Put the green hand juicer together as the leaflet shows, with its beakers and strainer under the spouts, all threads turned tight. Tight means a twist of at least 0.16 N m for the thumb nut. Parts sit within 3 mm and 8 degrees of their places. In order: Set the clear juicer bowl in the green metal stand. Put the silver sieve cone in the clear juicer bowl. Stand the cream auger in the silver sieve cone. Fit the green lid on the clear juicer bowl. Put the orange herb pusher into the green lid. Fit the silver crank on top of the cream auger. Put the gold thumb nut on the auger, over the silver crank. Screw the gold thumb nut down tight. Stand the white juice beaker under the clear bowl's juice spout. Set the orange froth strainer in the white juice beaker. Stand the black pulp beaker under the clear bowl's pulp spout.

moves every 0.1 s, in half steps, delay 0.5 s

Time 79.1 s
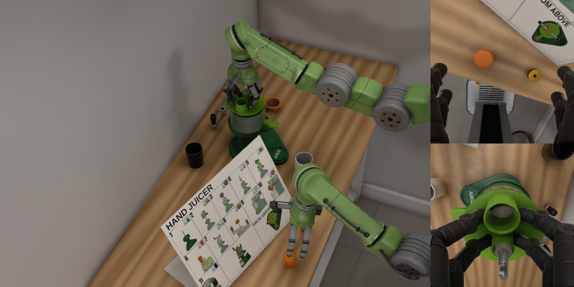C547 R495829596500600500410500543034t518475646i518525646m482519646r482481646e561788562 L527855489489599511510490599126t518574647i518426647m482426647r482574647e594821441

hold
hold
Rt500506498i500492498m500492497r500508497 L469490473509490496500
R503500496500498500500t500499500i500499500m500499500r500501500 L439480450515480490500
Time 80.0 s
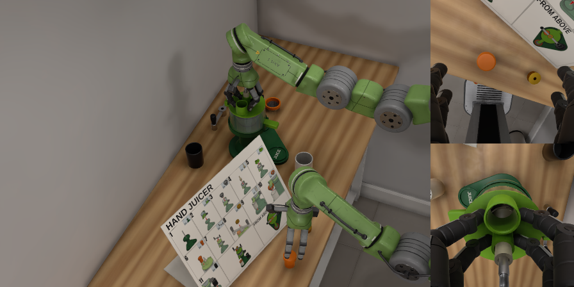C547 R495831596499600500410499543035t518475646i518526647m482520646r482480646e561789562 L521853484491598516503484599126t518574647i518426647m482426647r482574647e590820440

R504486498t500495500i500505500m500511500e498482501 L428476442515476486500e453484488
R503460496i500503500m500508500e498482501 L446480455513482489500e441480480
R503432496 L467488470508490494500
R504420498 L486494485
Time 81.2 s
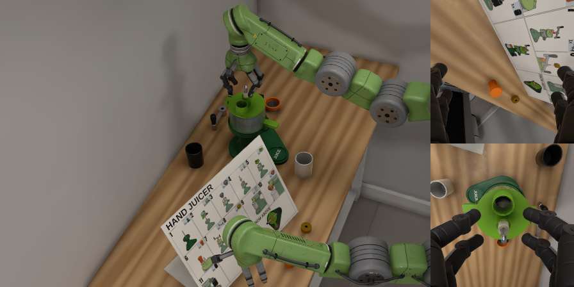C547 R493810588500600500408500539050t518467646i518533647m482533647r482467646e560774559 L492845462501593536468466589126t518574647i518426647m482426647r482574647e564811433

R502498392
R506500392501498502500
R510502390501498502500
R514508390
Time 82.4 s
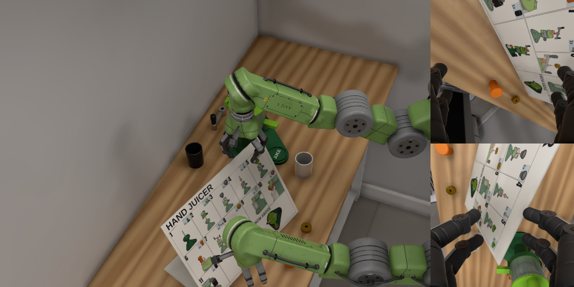C547 R495816519497600502406497533050t518467646i518533647m482533647r482467646e568782524 L492845462502593536468466588126t518574647i518426647m482426647r482574647e564811433

R548572436499496498500
R552574438e538560481 Le497498499
R553574440499498498500
R553578445499498498500
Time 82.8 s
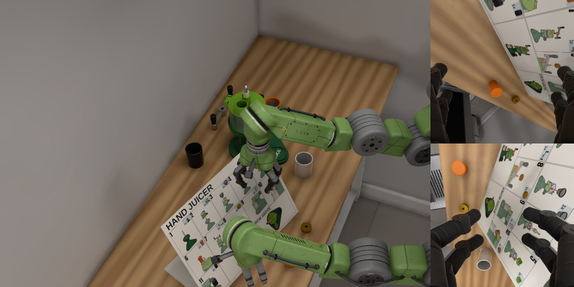C547 R503828505497600501405497532050t518467646i518533647m482533647r482467646e577793517 L492845462502593536468466588126t518574647i518426647m482426647r482574647e564811433

R549584451499498498500
R539592462498496496500
R527592473
R515572486499498498500
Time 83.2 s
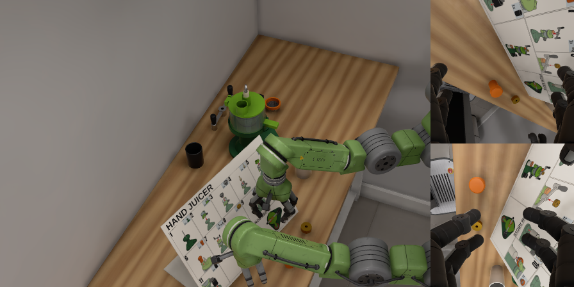C547 R514844491497600501405497530050t518467646i518533647m482533647r482467646e585807512 L492845462501593536468466588126t518574647i518426647m482426647r482574647e564811433

R507546496
R503520501
hold
hold
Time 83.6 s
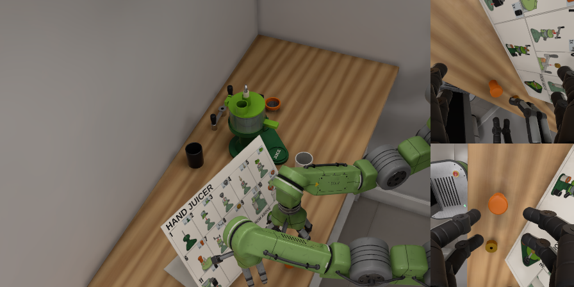C547 R522863482499600500404499528050t518467646i518533647m482533647r482467646e591821510 L492845462501593536468466588126t518574647i518426647m482426647r482574647e564811433

hold
hold
R502498504 L504498503
R501498506
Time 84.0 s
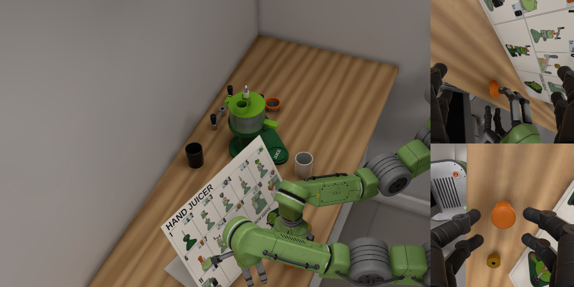C547 R522869481500600500404500528050t518467646i518533647m482533647r482467646e592824510 L492845462501593536468466588126t518574647i518426647m482426647r482574647e564811433

hold
L504498503
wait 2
R503518501t500503501i500496500m500495500r500504500
R503538501t500504501i500495500r500505500
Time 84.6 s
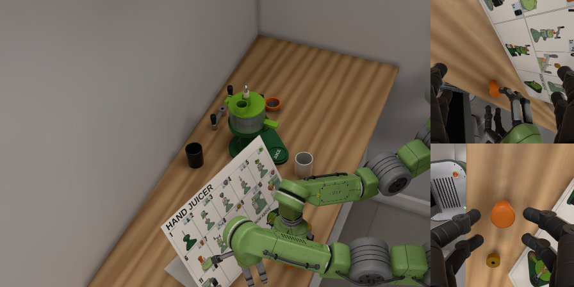C547 R522869482500600500404500528050t518467646i518533647m482533647r482467646e592824511 L492845462501593536468466588126t518574647i518426647m482426647r482574647e564811433

R503542501t500504500i500495500m500495500r500505500
R501534502500498500500t500505500i500495500m500495500r500505500
R501524502t500505500i500495500m500495500r500505500
R504516503t500505500i500495500m500495500r500505500
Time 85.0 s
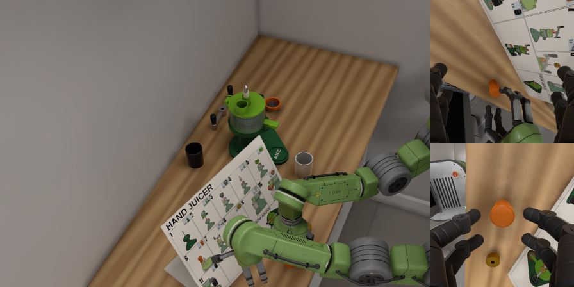C547 R522870482500600500404500528049t518468646i518532647m482532647r482468647e592825511 L492845462501593536468466588126t518574647i518426647m482426647r482574647e564811433

Rt500505500i500495500m500495500r500505500
Rt500505500i500495500m500495500r500505500
Rt500505500i500495500m500495500r500505500
Rt500505500i500495500m500495500r500505500
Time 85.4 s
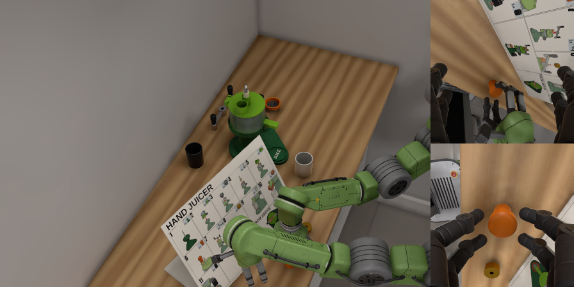C547 R522877482500600500404500527038t518473647i518527647m482527647r482473647e592829511 L492845462501593536468466588126t518574647i518426647m482426647r482574647e564811433

Rt500505500i500495500m500495500r500505500
Rt500500499i500499500m500499500r500505500
Rt500504498i500495498m500495498r500504498
Rt500508497i500488496m500488496r500510496
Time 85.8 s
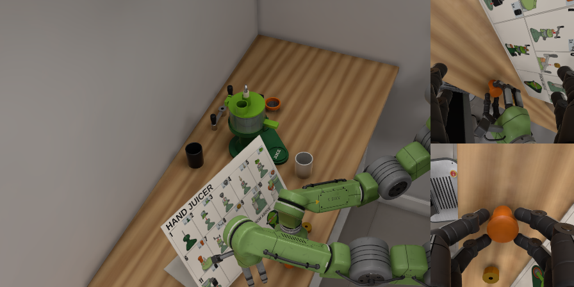C547 R522879482500600500404500527026t518480647i518521647m482521647r482479647e593829511 L492845462501593536468466588126t518574647i518426647m482426647r482574647e564811433

Rt500509497i500487495m500487495r500511495
hold
Ri500489496
R503496501
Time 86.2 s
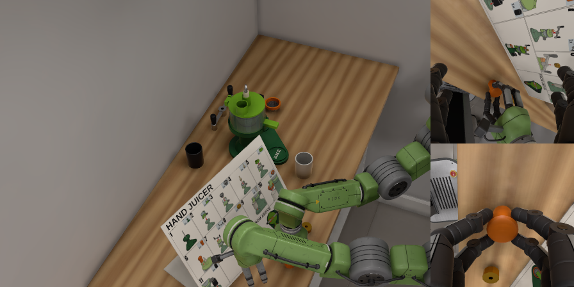C547 R522879482500600500404500527021t518482646i518519647m482519647r482483647e593829511 L492845462501593536468466588126t518574647i518426647m482426647r482574647e564811433

R503480501
R502458504498502501500
R508438521496504506500
R519430542496504509500
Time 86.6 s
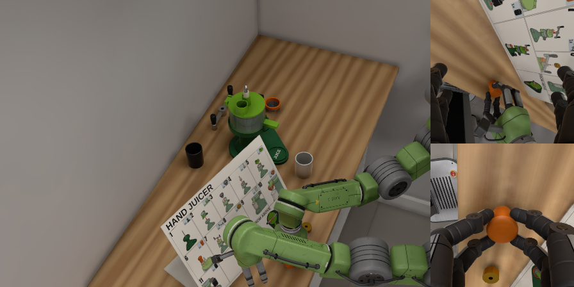C547 R522879482500600500404500527018t519483646i518517646m482517646r482483646e593829511 L492845462501593536468466588126t518574647i518426647m482426647r482574647e564811433

R529442571497504508500e538486535
R535462592498504505500t500509497i500487495m500487495r500513495
R536476603t500510496i500485494m500485494r500514494
R535480606498502501500t500511496i500484494r500515494
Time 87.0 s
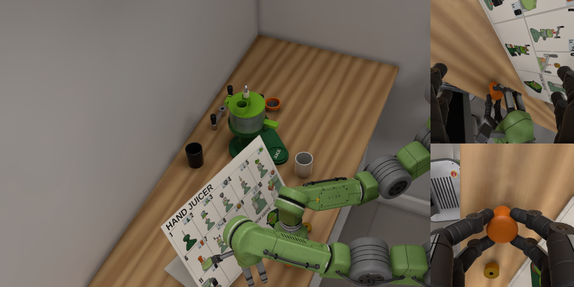C547 R522873483499600499404499528018t519483646i518517646m482517646r482483646e594827512 L492845462501593536468466588126t518574647i518426647m482426647r482574647e564811433

R531478607
R531480607500502500500
R527480607500502500500m500485494
R521480608500502500500
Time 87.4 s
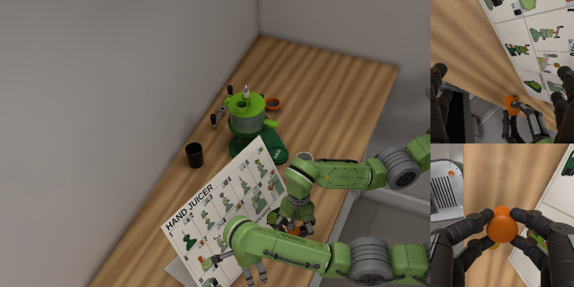C547 R528862498493600497405494530018t519483646i518517646m482516646r482483646e604826520 L492845462502593536468466588126t518574647i518426647m482426647r482574647e564810433

R511480611500502500500
R499480610499502498500
R484476606498502496500
R471470602500504496500
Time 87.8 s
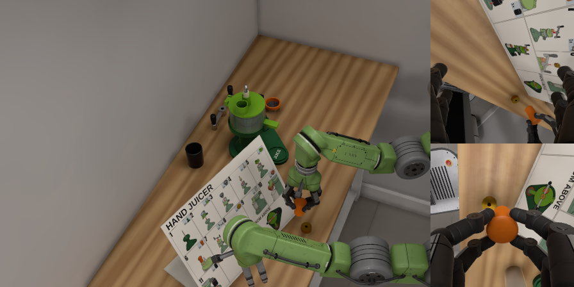C547 R534857523492600495405494532017t519484646i518517646m482516646r482484646e611824526 L492845462502593536468466588126t518574647i518426647m482426647r482574647e564810433

R460460594
R452448582501502497500
R447436573502502499500
R445430565
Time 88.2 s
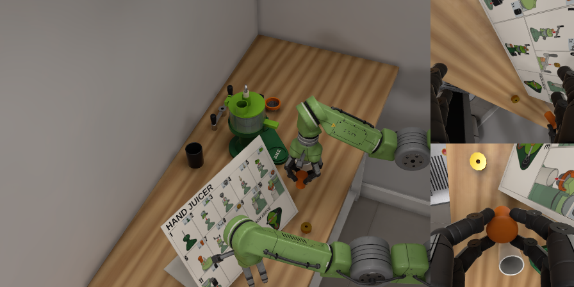C547 R535854543492599493406495533017t519484646i518517646m482516646r482484646e608819532 L492845462501593536468466588126t518574647i518426647m482426647r482574647e564810433

R445426559503502501500
R442422554 L504498498
R438420551504502503500
R438422551504502503500
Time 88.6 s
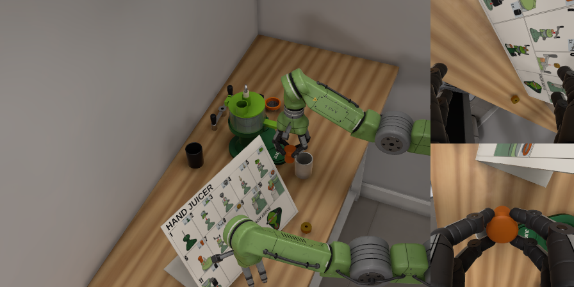C547 R526845562495600493406498535017t519484646i518517646m482516646r482484646e594808541 L492845462501593536468466588126t518574647i518426647m482426647r482574647e565810433

R437426552503502501500
R435430553503504501500
R434444551504506498500e429426538 Le496502500
R439460548507506496500
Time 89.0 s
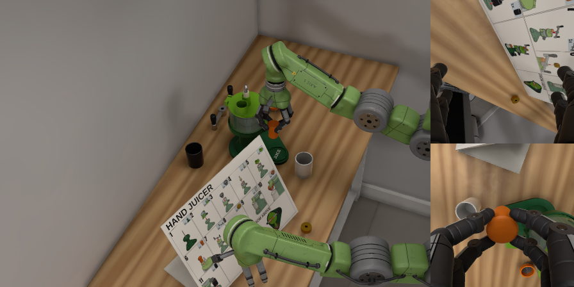C547 R512827576495600494407498536017t519484646i518517646m482516646r482484646e580793550 L492845462501593536468466589126t518574647i518426647m482426647r482574647e565810433

R462486530507508496500
R487508509507508496500
R500514496
hold
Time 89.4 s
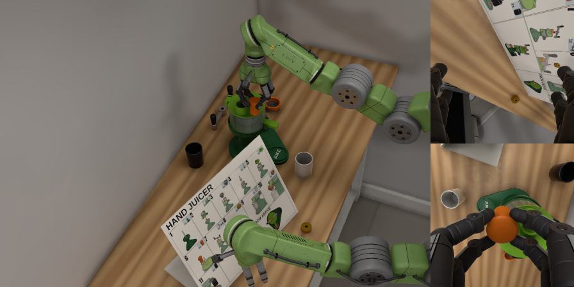C547 R499815587496600495408498538017t519484646i518517646m482516646r482484646e566777558 L492845462501593536468466589126t518574647i518426647m482426647r482574647e565810433

R504500496503500501500
hold
hold
hold
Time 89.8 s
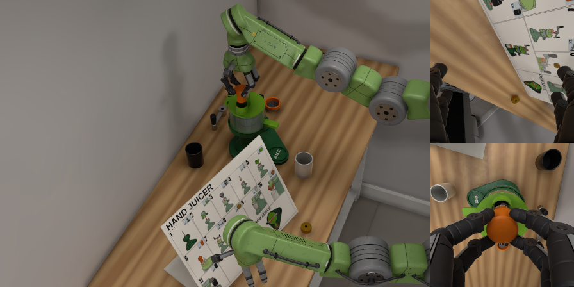C547 R492814592501600499410501543017t519484646i518517646m482516646r482484646e560772560 L492845463501593536468466589126t518574647i518426647m482426647r482574647e565810433

Rt499510496i501484493m501485494r501515494
Ri501484493m501485494r501515494
R506498495i501484493m501485494r501515494
Ri501484494m501485494r501515495
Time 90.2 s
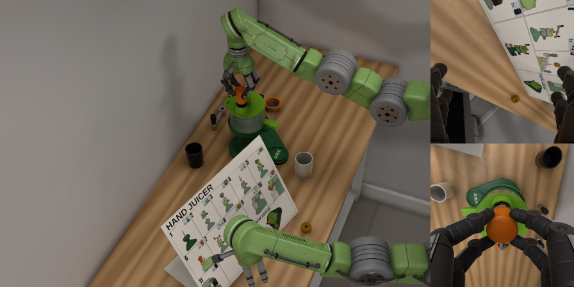C547 R493814592500600500410500543017t519484646i518517646m482516646r482484646e560773560 L492845462501593536468466589126t518574647i518426647m482426647r482574647e565810433

R504498496i501484494m501485494r501515495
Ri501484494m501485494r501515494
Ri501484494m501485494r501515494
R504500498i501484494m501485494r501515494
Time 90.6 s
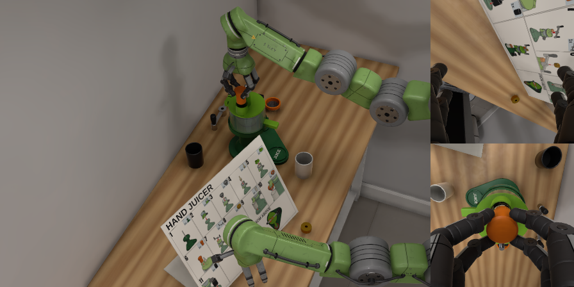C547 R493814592500600500410500543017t519484646i518516646m482516646r482484646e560773560 L492845462501593536468466589126t518574647i518426647m482426647r482574647e565810433

R504504498i501484494m501485494r501515494
R505508497503502501500i501484493m501485494r501515494
R505510497i501484493m501485494r501515494
R503510496500500500500i501484493m501485494r501515494
R503508496i501485494m501485494r501515494
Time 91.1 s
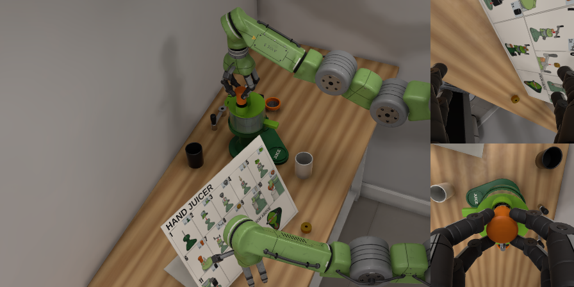C547 R493814592500600500410500543017t519484646i518516646m482516646r482484646e560773560 L492845462501593536468466589126t518574647i518426647m482426647r482574647e565810433

R504508498i501485494m501485494r501515494
R504510500i501485494m501485494r501515494
R504510498i501485494m501485494r501515494
R505510497i501485494m501485494r501515494
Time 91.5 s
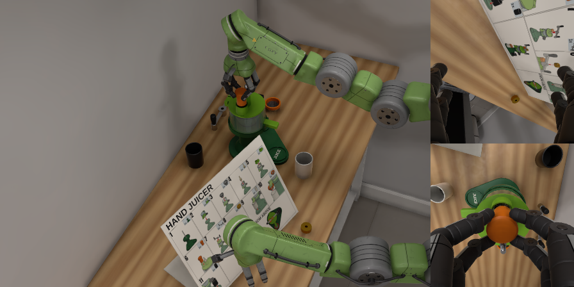C547 R493817592500600501410500544016t519484646i518516646m482516646r482484646e560776559 L492845462501593536468466589126t518574647i518426647m482426647r482574647e565810433

R505510497i501485494m501485494r501515494
R504508498i501485494m501485494r501515494
R504508498i502485494m502485494r502515494
R503508496i502485494m502485494r502515494
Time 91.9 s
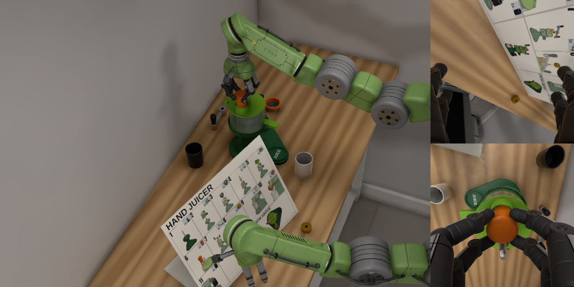C547 R493818592500600501410500544017t519484646i518516646m482516646r482484646e560778559 L492845462501593536468466589126t518574647i518426647m482426647r482574647e565810433

R504510498i502485494m502485494r502515494
R505510497i502485494m502485494r502515494
R505510497i502485494m502485494r502515494
R504508498i502485494m502485494r502515494
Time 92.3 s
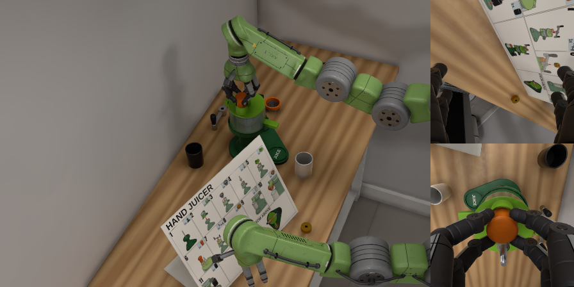C547 R493821592500600501410500544017t519484646i518516646m482516646r482484646e560780559 L492845462501593536468466589126t518574647i518426647m482426647r482574647e565810433

R504508498i502485494m502485494r502515494
Ri502485494m502485494r502515494
R504502498i502485494m502485494r502515494
Ri502485494m502485494r502515494
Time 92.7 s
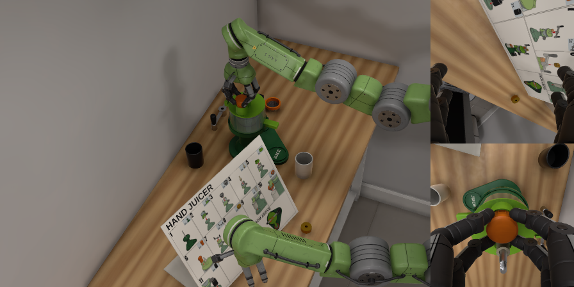C547 R493824592500600500410500543017t519484646i518516646m482516646r482484646e560782559 L492845462501593536468466589126t518574647i518426647m482426647r482574647e565810433

Ri502485494m502485494r502515494
Rt499508497i501487495m501487495r501513495 L502496499
Rt500504499i501494498m501495498r501506498 L494468501496500504500
Rt500499500i500501500m500501500r500499500 L483434502488498508500
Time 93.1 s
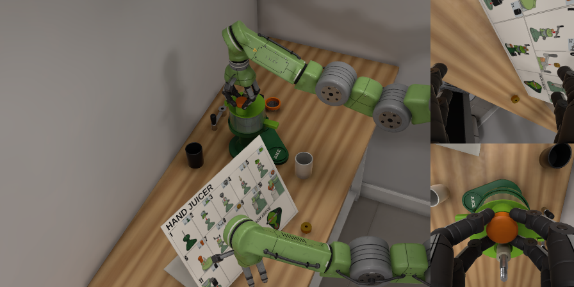C547 R493825592500600501410500543017t519484646i518516646m482516646r482484646e560783559 L492845462501593536468466589126t518574647i518426647m482426647r482574647e565810433

Ri500501500m500501500r500499500 L477412503483498511500
Rt500498500i500501500m500501500r500498500 L478408504483498511500
R504496498t500498500i500502500m500502500r500498500 L478408504483498511500
R504490498t500496500i500504500m500504500r500496500 L477410503483498511500
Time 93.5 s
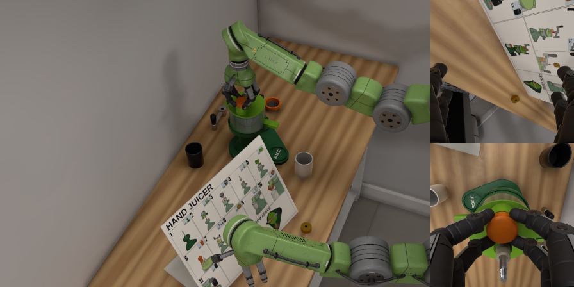C547 R493825592500600501410500543017t518483646i518517646m482517646r482483646e560783559 L491843462500594535468467589126t518574647i518426647m482426647r482574647e564809434

R505472497t500490500i500510500m500510500r500490500 L483428502487498509500
R505448497t500492500i500508500m500508500r500492500 L491452500492500506500
R506420495494502501500e495472503 L497474499497500504500e496474504
R509404491485506501500
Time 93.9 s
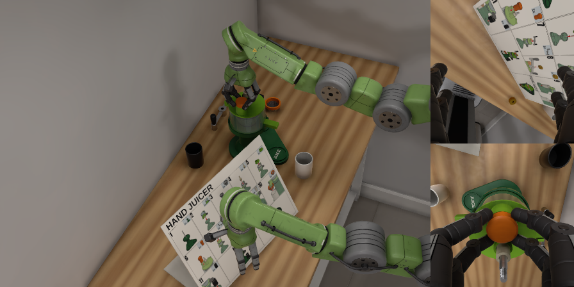C547 R493825592500600501410500543023t519481646i518520646m482519646r482480646e560783559 L485822463492597522469477592126t518574647i518426647m482426647r482574647e560796437

R512420487483506502500
R516450483488502499500
R514482484
R509492491
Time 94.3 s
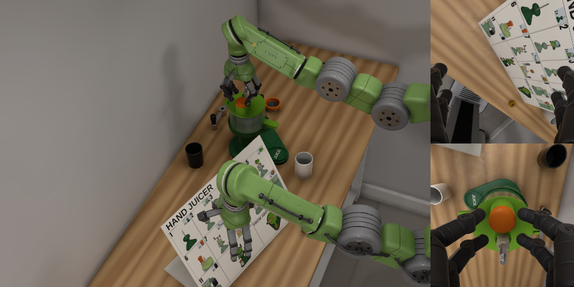C547 R493815592500600499410500544039t519472646i518527646m482527646r482473646e560778560 L482813464488598517470480593126t518574647i518426647m482426647r482574647e558786440

hold
hold
hold
hold
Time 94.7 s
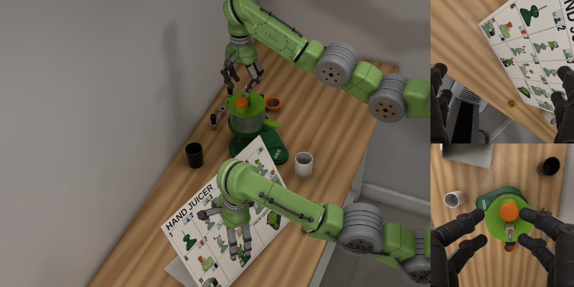C547 R495804589500600491411504546040t519472646i518528646m482528646r482472646e561767561 L482813464488598517470480593126t518574647i518426647m482426647r482574647e558786440

L503498496
L504498494
hold
hold
hold
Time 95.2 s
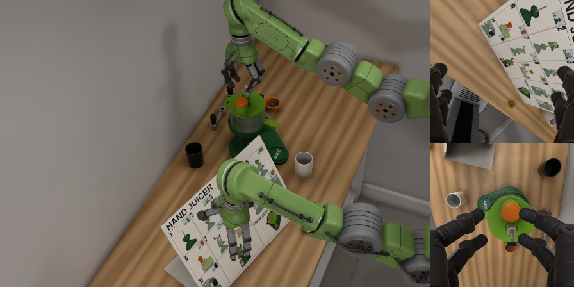C547 R495804589500600490411504546040t519472646i518528646m482528646r482472646e561767561 L482813464488598517469480593126t518574647i518426647m482426647r482574647e558786440

B500498500
B502492500
B504482500
B506471500
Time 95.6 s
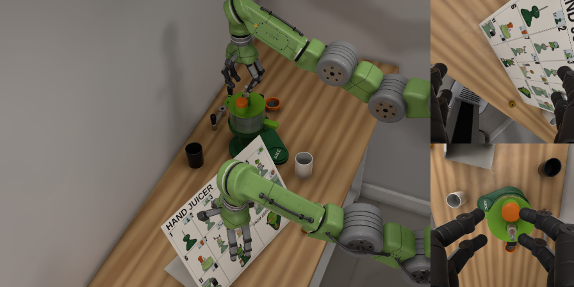C547 R495804589500600490411504546040t519472646i518528646m482528646r482472646e561767561 L482813463488598517469480593126t518574647i518426647m482426647r482574647e558786439

B508462500
B510454500
L503498510498500501500 B511447500
B512443500
B512441500
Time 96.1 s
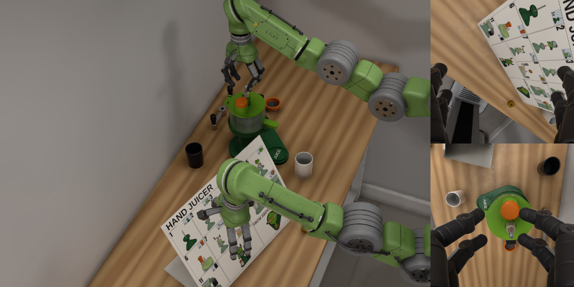C547 R495803592500600491411504546040t519472646i518528646m482528646r482472646e561767568 L482813466488598518469480593126t518574647i518426647m482426647r482574647e558786446

B512442500
B512443500
B511447500
B510453500
